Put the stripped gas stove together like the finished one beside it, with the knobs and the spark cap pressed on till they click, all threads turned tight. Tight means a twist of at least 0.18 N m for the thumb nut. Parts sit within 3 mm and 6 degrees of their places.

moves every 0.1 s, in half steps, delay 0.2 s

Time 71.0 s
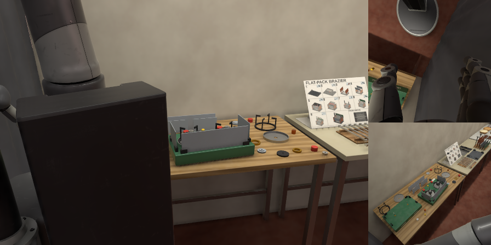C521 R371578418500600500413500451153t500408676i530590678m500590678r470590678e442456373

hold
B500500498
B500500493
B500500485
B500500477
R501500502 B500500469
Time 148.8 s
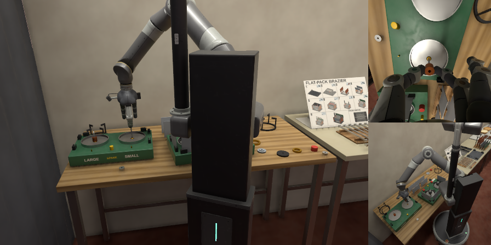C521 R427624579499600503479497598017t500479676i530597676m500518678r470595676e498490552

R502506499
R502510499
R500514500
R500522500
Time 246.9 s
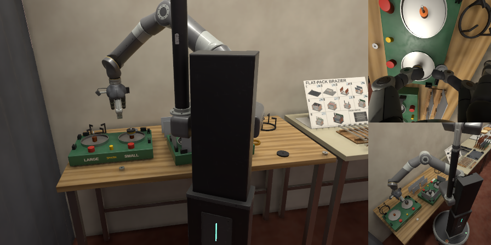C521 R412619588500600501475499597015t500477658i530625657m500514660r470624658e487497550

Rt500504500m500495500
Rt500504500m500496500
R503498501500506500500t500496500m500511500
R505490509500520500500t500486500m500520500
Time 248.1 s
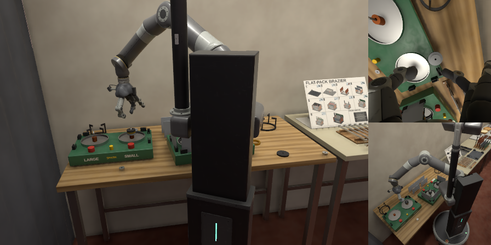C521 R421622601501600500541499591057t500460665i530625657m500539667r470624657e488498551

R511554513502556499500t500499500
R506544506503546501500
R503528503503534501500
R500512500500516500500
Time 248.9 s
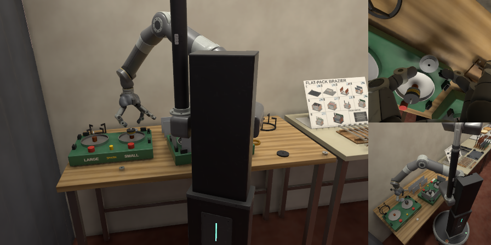C521 R424636605501600500583499556058t500458665i530625657m500539667r470624657e482507553

R501510497
R501522497
R499528498
R500526500
R500526500
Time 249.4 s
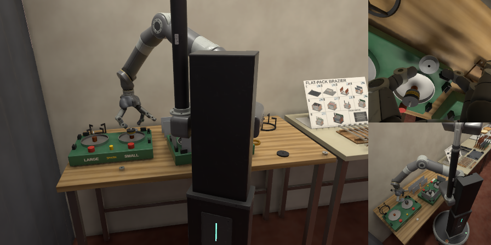C521 R424639605501600500582499557058t500458665i530625657m500539667r470624657e482508553

R500524500
R502518499
R500512500
hold
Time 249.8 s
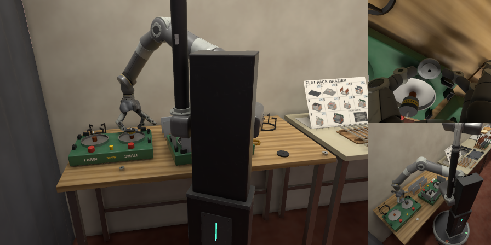C521 R424645605501600500582499557058t500458665i530625657m500539667r470624657e480512555

R503506501
Rt500499501
hold
Rt500501499m500496494
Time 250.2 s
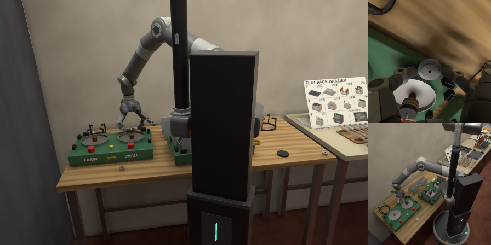C521 R424645605500600500582500557057t500459664i530625657m500539667r470624657e480512555

Rt500505494m500495493
R503504503m500495494
Rt500504495m500496498
Rm500496499
Rt500501499m500495499
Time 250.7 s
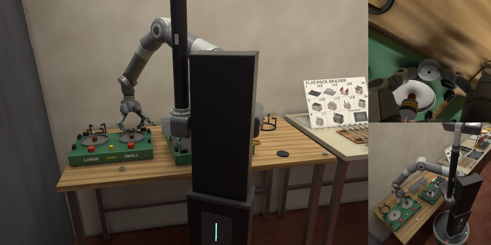C521 R424646605501600500582499557049t500462660i530625657m500534661r470624657e480513555

Rt500502500m500495499
Rt500500503i500499501m500497499
Rt500504501i500496503m500491497r500497502
Rt500508499i500493506m500486494r500493506
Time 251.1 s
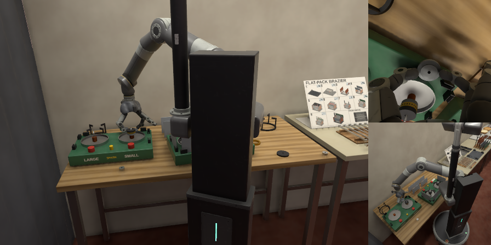C521 R424646605501600500582499557045t500463658i530625657m500532660r470624657e480513555

Rt500510497i500493506m500485493r500492506
Rt500511496i500492506m500484494r500492506
Rt500511495i500492506r500492506
Ri500492506r500492505
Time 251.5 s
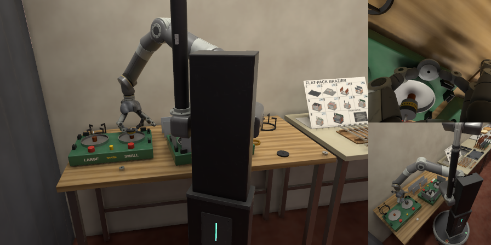C521 R424646605501600500582499557044t500463660i530619661m500531660r470619662e480513555

R500498500i500492505r500492505
R500496500i500492505r500492505
R500494500i500492505r500492505
R500494500i500492505r500492505
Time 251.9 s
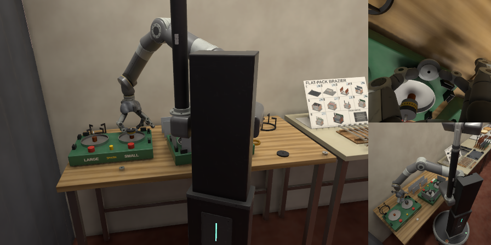C521 R424646605501600500582499557044t500464659i530610668m500531661r470609669e480513555

R502492499r500492504
R500488500
R500482500
R499470498500496500500r500497501
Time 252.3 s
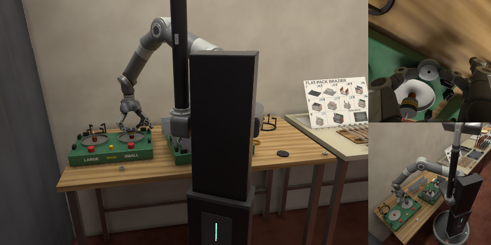C521 R424645605501600500582499557044t500464659i530601674m500531661r470600674e480512555

R494458494500492500500
R480438484500492500500
R462426471500492500500
R443432458500490500500
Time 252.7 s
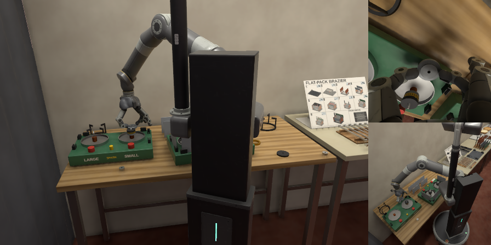C521 R424638605501600501581499559044t500464659i530599675m500531661r470595676e482508553

R434446449500490500500
R426462445500490500500
R423474442499492498500
R422484440499492498500
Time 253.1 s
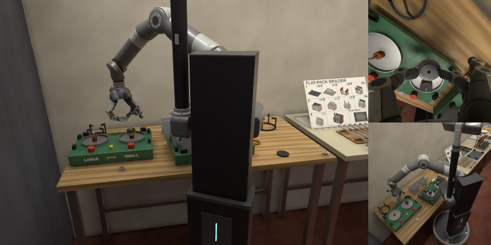C521 R410623595500600501576499565044t500464659i530599675m500531661r470595676e478503544

R420492441500490500500
R420504441501490502500
R426514445501490502500
R442524454500490500500
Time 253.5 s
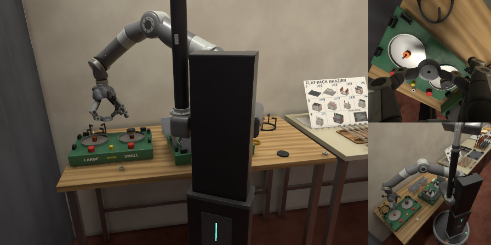C521 R392620582501600501571499570044t500464659i530599675m500531661r470595676e469510538

R460528469500492500500
R480526486499494503500
R494520496499496503500
R500510500
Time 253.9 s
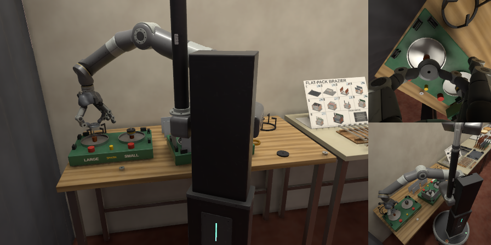C521 R381625573502600501567498575044t500464659i530599675m500531661r470595676e463517535

hold
hold
hold
hold
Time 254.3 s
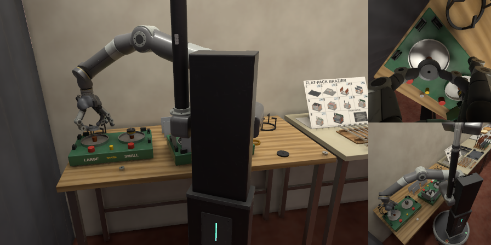C521 R380628573501600501565499576044t500464659i530599675m500531661r470595676e463519535

hold
R502502499
R502506499
R502510499
R502514499
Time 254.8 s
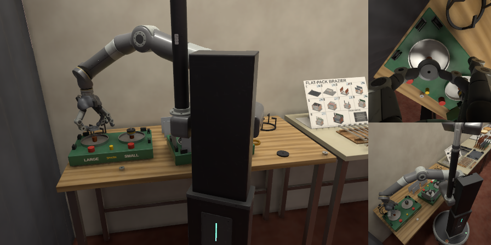C521 R381628573500600501565499576044t500464659i530599675m500531661r470595676e463519535

R502520499
R500522500t500511494i500500499m500484494
R500522500
R499522498e498514507
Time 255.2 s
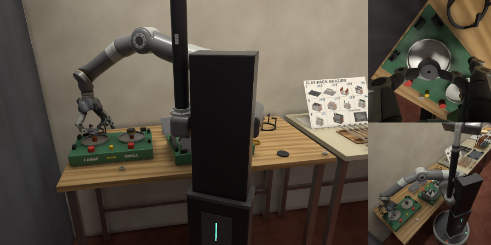C521 R381632573501600501565499576044t500464659i530599675m500531661r470595676e462521535

R502522499i500496501e498514507
R501520502e498512505
R500516500
R502510499
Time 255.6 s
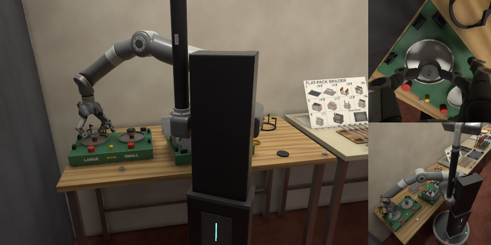C521 R381637573501600500565499576044t500464658i530597675m500532661r470595676e462524536

R502504499
hold
hold
Rt500505498m500491497
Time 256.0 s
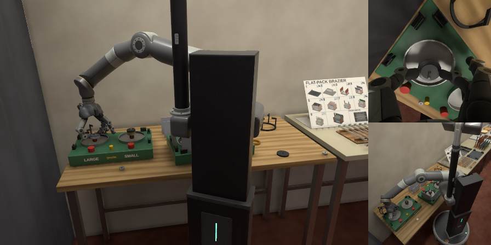C521 R381639573501600501565499576044t500464658i530595676m500532661r470595676e461525537

Rt500501500m500499500
Rt500499501m500502500
R502498499t500497505m500503500
R500488500t500497506m500505500
R502476499500502500500t500498505i500505498m500507505r500506497
R511460501500510500500t500499500i500515492m500505504r500516491
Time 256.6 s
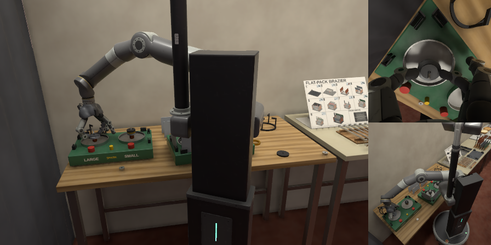C521 R381639573501600501565499576046t500463659i530595676m500533661r470595676e461525537

R524446502500518500500t500499499i500522488m500502503r500517491
R552436503500522500500i500520488r500516490
R578436505500524500500i500515489r500514490
R593444506500524500500t500499500i500508493r500512490
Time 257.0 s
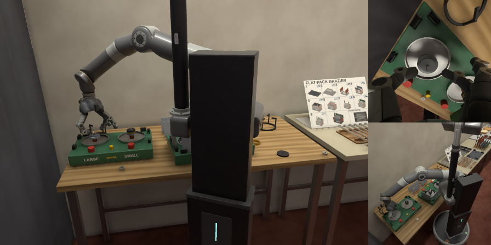C521 R383631573500600501571499571055t500461663i530608669m500539665r470607670e464518536

R602456507499524498500r500509493
R604466509499524498500i500503497
R606470506499524498500r500503498
R608474505499522498500
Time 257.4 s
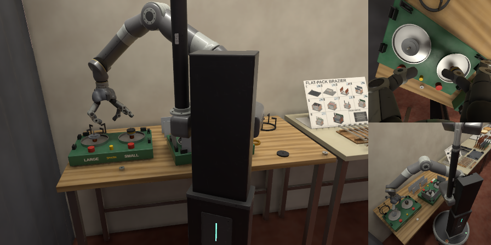C521 R402619574500600501582500557055t500460663i530619662m500538665r470622659e476496534

R608476507499522498500i500503497
R607480510499524498500i500503497
R606482508499524498500i500503497
R608484507499524498500
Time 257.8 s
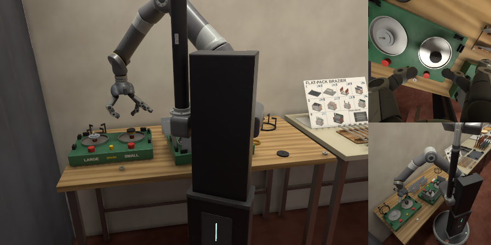C521 R426613575500600501591500541056t500460663i530618663m500538665r470625657e490482531

R608486507499522498500i500505496
R609488509499522496500i500506495
R609488509499524498500
R608490507499524498500i500505496
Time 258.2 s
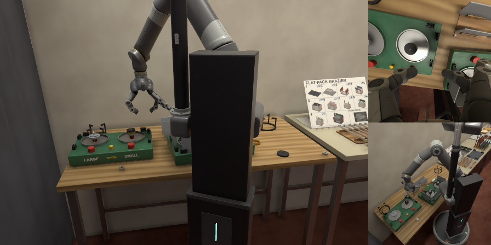C521 R450609577500600501597500524056t500460663i530616665m500538665r470625657e502472528

R608490507499524498500i500505496
R608492507499524498500i500505496
R608494507499522498500i500503497
R608494507499522498500
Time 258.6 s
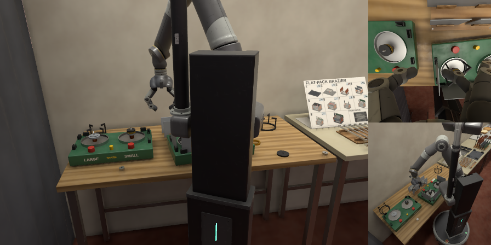C521 R474607579500600501600500505056t500460663i530621660m500538665r470625657e514466524

R608494507499524498500
R609496509499524498500
R609498509499524498500
R608498507499524498500
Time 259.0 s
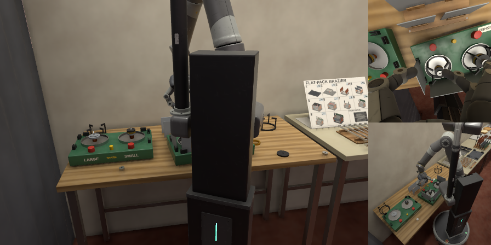C521 R498605580501600500599499487056t500460663i530624657m500538665r470625657e524462521

R608498507500524500500
R608500507500522500500
R609502509499522498500
R609502509499524498500
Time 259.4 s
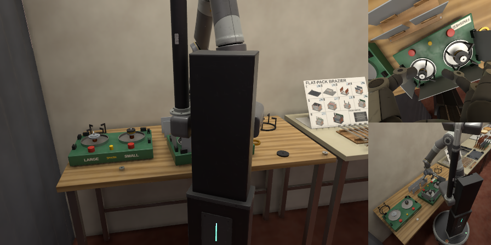C521 R522605582500600500595500469056t500460663i530624657m500538665r470625657e532460520

R608502507499524498500
R608504507501524497500
R608506507501524497500
R608508507499522498500
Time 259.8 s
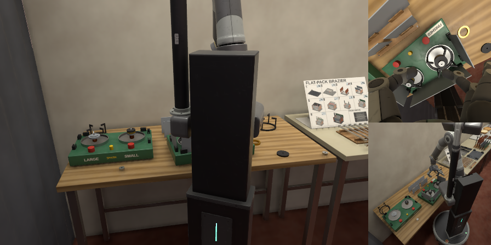C521 R549606584500600499587500451056t500460663i530624657m500538665r470625657e539460523

R609510509499522498500
R607512510499524498500
R604518509499524498500
R597532507501524497500
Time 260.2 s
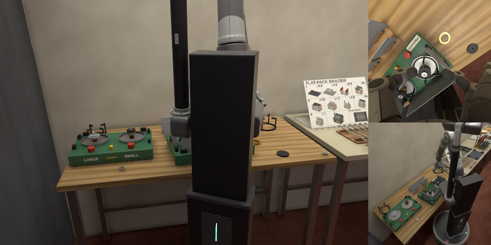C521 R570607585500600499578499438056t500460663i530624657m500538665r470625657e543462528

R582550506502522499500
R547576503502514499500
R515598501
R497608499
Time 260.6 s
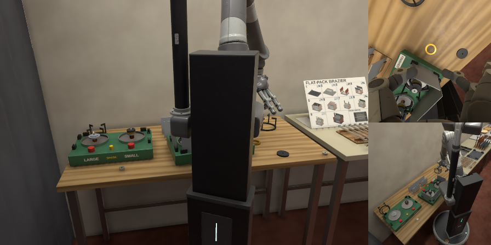C521 R591614586500600499566499425056t500460663i530624657m500538665r470625657e551468541

R496606499
R497594499
R498578501
R496556501
